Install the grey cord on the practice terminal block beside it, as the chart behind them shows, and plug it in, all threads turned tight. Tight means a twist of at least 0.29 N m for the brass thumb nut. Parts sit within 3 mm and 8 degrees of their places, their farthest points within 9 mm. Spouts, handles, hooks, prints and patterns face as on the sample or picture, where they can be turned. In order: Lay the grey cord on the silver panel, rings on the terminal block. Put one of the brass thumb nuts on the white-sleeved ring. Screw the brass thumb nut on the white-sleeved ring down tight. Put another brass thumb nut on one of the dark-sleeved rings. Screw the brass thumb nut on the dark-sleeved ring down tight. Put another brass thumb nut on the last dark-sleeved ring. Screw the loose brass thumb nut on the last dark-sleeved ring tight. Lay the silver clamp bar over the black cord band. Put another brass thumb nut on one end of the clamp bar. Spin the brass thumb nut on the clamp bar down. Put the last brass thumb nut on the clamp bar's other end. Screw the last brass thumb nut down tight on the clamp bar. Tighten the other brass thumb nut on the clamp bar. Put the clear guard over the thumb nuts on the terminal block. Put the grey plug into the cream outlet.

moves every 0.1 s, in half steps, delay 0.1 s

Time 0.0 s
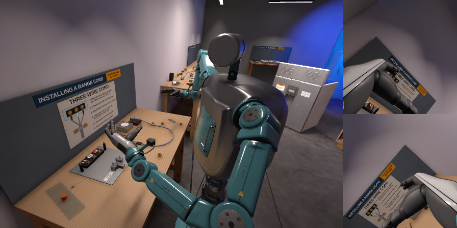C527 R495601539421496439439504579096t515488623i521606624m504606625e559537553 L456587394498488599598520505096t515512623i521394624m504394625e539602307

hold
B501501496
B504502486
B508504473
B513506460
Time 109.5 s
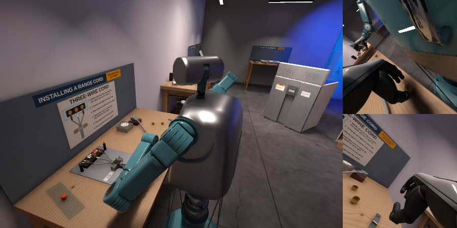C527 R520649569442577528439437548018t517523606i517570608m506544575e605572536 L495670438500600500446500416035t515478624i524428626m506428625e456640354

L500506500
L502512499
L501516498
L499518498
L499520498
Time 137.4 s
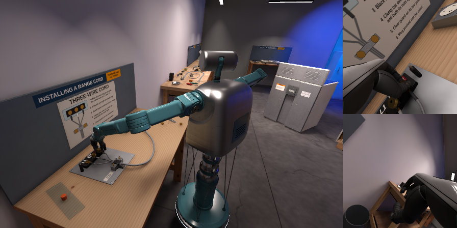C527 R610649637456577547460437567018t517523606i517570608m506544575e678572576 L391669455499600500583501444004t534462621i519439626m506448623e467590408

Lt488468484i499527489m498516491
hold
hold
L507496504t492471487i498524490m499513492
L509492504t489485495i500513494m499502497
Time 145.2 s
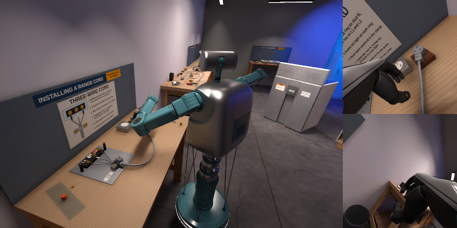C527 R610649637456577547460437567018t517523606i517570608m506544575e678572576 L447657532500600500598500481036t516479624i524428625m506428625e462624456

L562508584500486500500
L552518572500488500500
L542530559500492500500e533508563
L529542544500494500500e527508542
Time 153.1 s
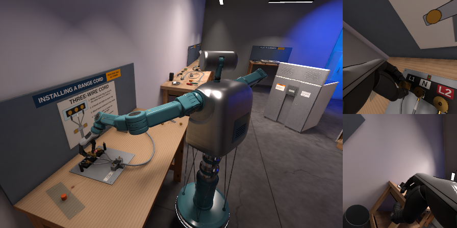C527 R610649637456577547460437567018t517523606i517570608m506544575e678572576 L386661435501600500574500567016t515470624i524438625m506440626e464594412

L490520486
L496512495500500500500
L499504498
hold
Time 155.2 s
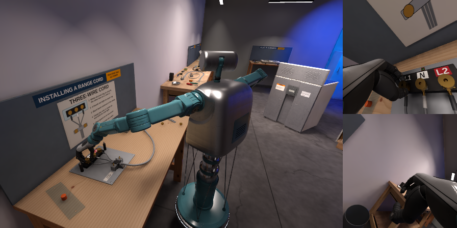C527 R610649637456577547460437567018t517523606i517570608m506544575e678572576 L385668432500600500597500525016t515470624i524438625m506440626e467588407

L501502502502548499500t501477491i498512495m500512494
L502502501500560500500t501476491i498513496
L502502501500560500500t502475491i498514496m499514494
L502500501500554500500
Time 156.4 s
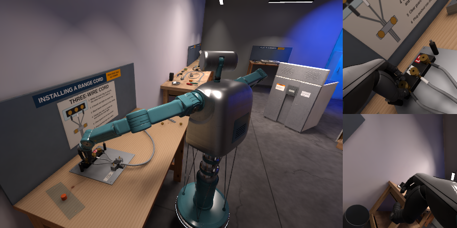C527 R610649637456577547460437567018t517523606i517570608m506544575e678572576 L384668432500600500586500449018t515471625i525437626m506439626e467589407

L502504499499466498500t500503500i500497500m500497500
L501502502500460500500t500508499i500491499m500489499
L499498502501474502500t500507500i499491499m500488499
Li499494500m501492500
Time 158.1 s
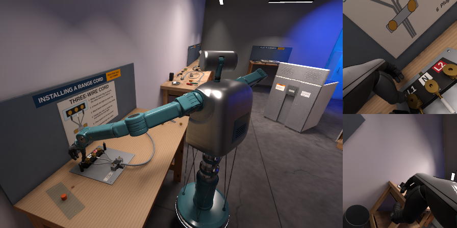C527 R610649637456577547460437567018t517523606i517570608m506544575e678572576 L373668434500600501596500471034t513476624i524427625m507427625e463598415

L539500505t501503501
L536500488
L524502474t498507501
L510502464t496508501
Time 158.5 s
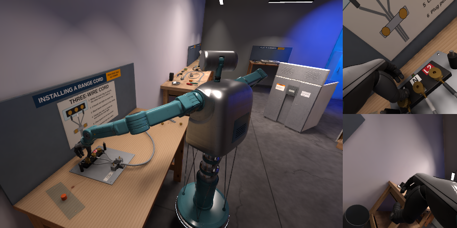C527 R610649637456577547460437567018t517523606i517570608m506544575e678572576 L380668437500600500596500471031t518473624i524427625m507427625e466592410

L495502462t494508501
L479502462t490506500
L464502477t489500499
L458500500t492495499
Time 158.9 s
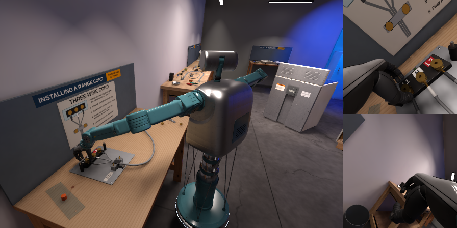C527 R610649637456577547461437567018t517523606i517570608m506544575e678572576 L380669431500600500596500471044t518486625i524427625m507427625e466591409

L465500525t498495499
L482498539t501495500
L507500540t504496500
L530502531t506497501
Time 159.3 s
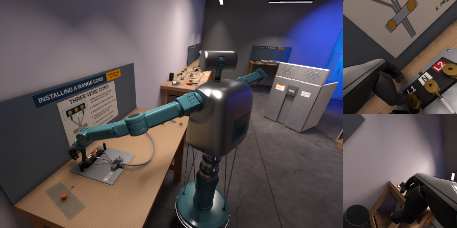C527 R610649637456577547460437567018t517523606i517570608m506544575e678572576 L373668434500600500596500471038t509480624i524427625m507427625e463598415

L542502509t507500501
L540502488t506504501
L527504471t503507501
L512504463t499508501
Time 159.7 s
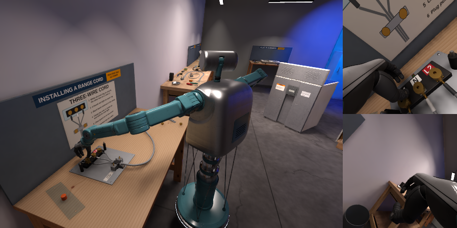C527 R610649637456577547461437567018t517523606i517570608m506544575e678572576 L379668438500600500596500470030t518473624i524427625m507427625e466592410

L496504464t496508501
L481502464t492507501
L467502474t491503500
L458502493t490495499
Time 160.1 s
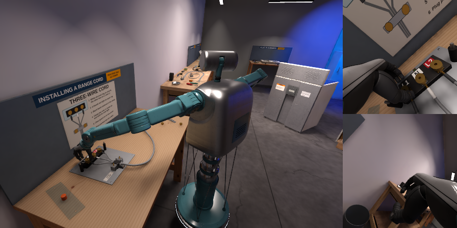C527 R611649637456577546461437567018t517523606i517570608m506544575e678572576 L380668432501600500596500471045t525487625i524427625m507427625e466592409

L463502523t491489499
L479500542t495488499
L506498542t500488499
L530500531t504492499
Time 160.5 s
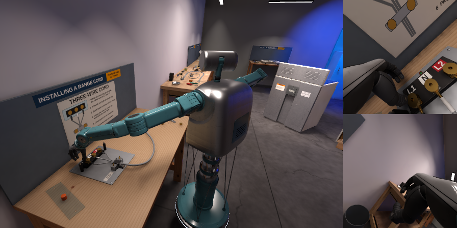C527 R610649637456577547460437567018t517523606i517570608m506544575e678572576 L373669434500600500596500471040t508482624i524427625m507427625e463598415

L542502509t505497500
L540502488t505502501
L527504471t504507502
L512504461t501511502
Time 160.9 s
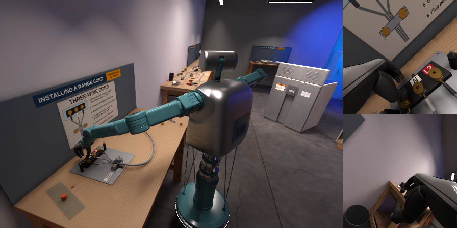C527 R610649637456577547461437567018t517523606i517570608m506544575e678572576 L379668438499600500596501470025t515468622i524427625m507427625e466592410

L495504460t496512502
L481504462t492512501
L468504470t489510501
L459504481t483505501
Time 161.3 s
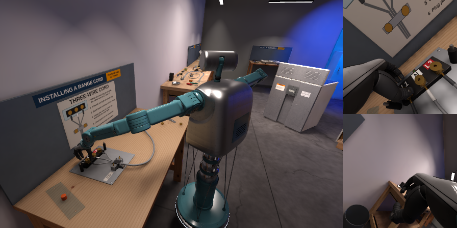C527 R611649638456577546461437567018t517523606i517570608m506544575e678572576 L380668434500600501596500471037t529479624i524427625m507427625e466592410

L461502503t480497500
L472502519t475486500
L495502524t475477499
L521504515t477475498
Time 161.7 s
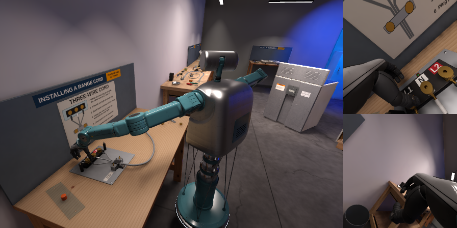C527 R610649637456577546461437567018t517523606i517570608m506544575e678572576 L374669436501600501596499472055t527498624i524427625m507427625e463598415

L536504496t481481496
L538504481t488489497
L523502466t491498499
L511500457t492507501
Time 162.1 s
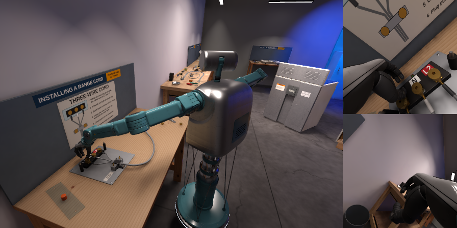C527 R610649637456577547460437567018t517523606i517570608m506544575e678572576 L380669438500600501596500471022t511465621i524427625m507427625e465592410

L496500451t491515503
L486502452t490522504
L477508469t490528505
L468506499t496525503
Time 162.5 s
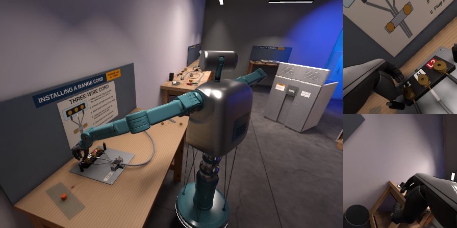C527 R610649637456577547460437567018t517523606i517570608m506544575e678572576 L379668431500600500596500471021t507463621i524427625m507427625e466592409

L468500526t508506501
L482500539t511498501
L506500536t509494500
L532502530t509496500
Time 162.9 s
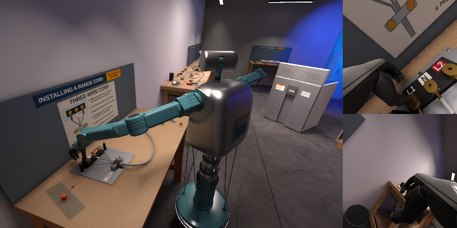C527 R610649637456577547460437567018t517523606i517570608m506544575e678572576 L373669434500600500596500471039t507482624i524428625m507427625e463598416

L543504511t509500501
L543504490t507505501
L527504471t504506501
L510502464t500507501
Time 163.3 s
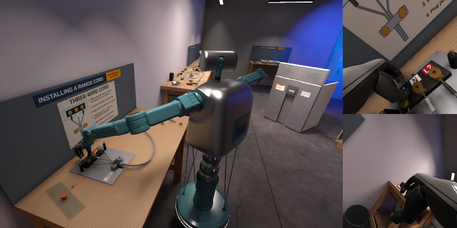C527 R610649637456577547461437567018t517523606i517570608m506544575e678572576 L380669437500600500596500470031t519474624i524428625m507427625e466592410

L494502464t496506501
L482500468t493504501
L467502478
L463502488t491493499
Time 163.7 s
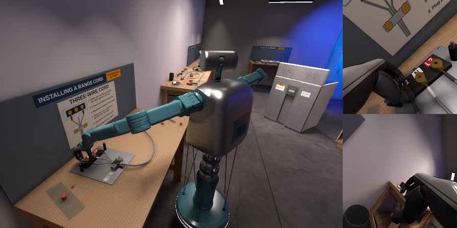C527 R610649637456577547461437567018t517523606i517570608m506544575e678572576 L380669432500600500596500471045t524487625i524428625m507427625e466592409

L488502487t492488499
L517500480t496488498
L536498489t499493499
L542498507t502499500
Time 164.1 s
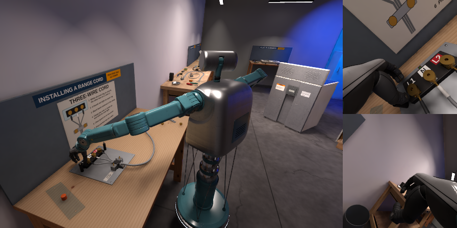C527 R610649637456577547460437567018t517523606i517570608m506544575e678572576 L377669428500600500596500471037t512479624i524428625m507427625e465594410

L533498520
L521496523
L511496516t501501500
hold
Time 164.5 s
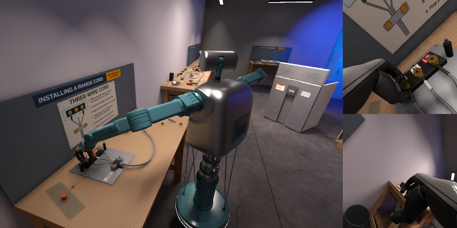C527 R610649637456577547460437567018t517523606i517570608m506544575e678572576 L384669431500600500596500471036t514478624i524428625m507427625e468587406

hold
L496500501
L487502506
L477504507
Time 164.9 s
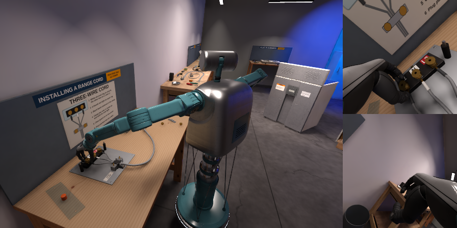C527 R610649637456577547460437567018t517523606i517570608m506544575e678572576 L384669432500600500596500471036t515479624i524428625m507427625e468587406

L474504495
L472502483
L465500485t500495500
L460500499t500492500
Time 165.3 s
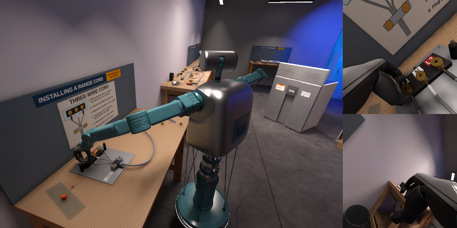C527 R610649637456577547460437567018t517523606i517570608m506544575e678572576 L380669431500600500596499471042t515484625i524428625m507427625e466592409

L465500523
L478500540t502492499
L502500543t503494499
L528502533t504497500
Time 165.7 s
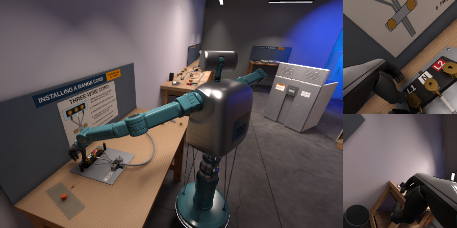C527 R610649637456577547460437567018t517523606i517570608m506544575e678572576 L373669434500600500596500471035t512477624i524428625m507427625e463598415

L540500507t501502500
L538500489t500503500
L526500474t499506501
L511502466t497508501
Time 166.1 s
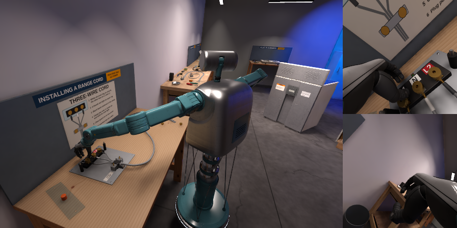C527 R610649637456577547461437567018t517523606i517570608m506544575e678572576 L380669438500600500596500471030t518473623i524428625m507427625e466592410

L495502462t495508501
L481502462t491506500
L465502473t488501500
L461500488t488495499
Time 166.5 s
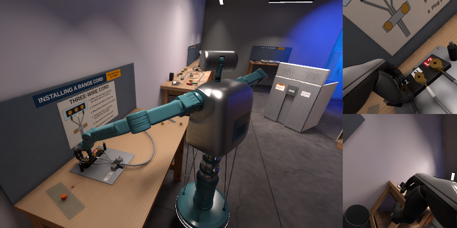C527 R610649637456577547461437567018t517523606i517570608m506544575e678572576 L380669432500600500596500471044t522486625i524428625m507427625e466592409

L484500488t492491499
L515500481t500494499
L536498488t504497500
L541498505t505498500
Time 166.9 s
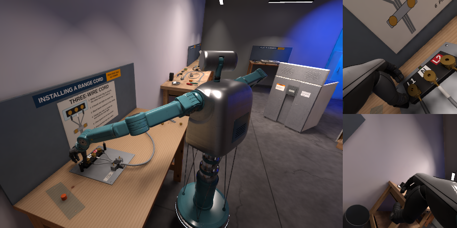C527 R610649637456577546460437567018t517523606i517570608m506544575e678572576 L377669428500600500596500471038t510480624i524428625m507427625e465594411

L533498522
L524496524
L511496518
L504498507
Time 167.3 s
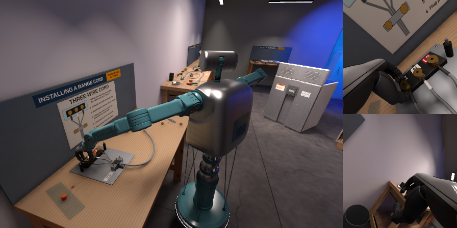C527 R610649637456577547460437567018t517523606i517570608m506544575e678572576 L384669431500600500596500471036t515479624i524428625m507427625e468587406

hold
hold
L500502500500480500500t500498500i500502500m500503500
L500504500500460500500t500496500m500502500
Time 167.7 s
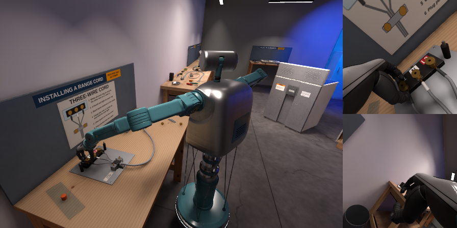C527 R610649637456577547460437567018t517523606i517570608m506544575e678572576 L385669432500600500596500471036t515479624i524428625m507427625e468586406

L500504500500452500500t501484497i499508499m499508498
L500502500500448500500t500499500i500501500m500501500
L498500501500432500500t501489497i499506499m500506498
L498500501500416500500t500506502i500501501m500501501
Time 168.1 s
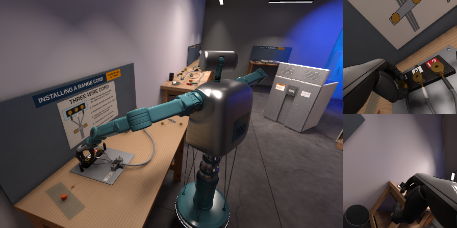C527 R610649637456577547460437567018t517523606i517570608m506544575e678572576 L385669432501600500600499502022t515470623i524433625m506433624e468587407

L498500501501406502500i500503501m500503501
L498498501501412502500t500505501i501503500m500502501
L501500502498444501500t500502500i500505500m500504500
L501500502498476501500i500505500m500505500
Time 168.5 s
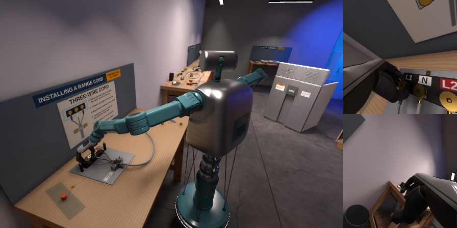C527 R610649637456577547460437567018t517523606i517570608m506544575e678572576 L384669432500600501580500560025t515475625i524435626m506435625e465595412

L500500500500494500500t500498500i499500500m501500500
Lt502482496i499507497m500506497
L502502501t503468488i498514494m499513493
Lt504463483i497519492m498518491
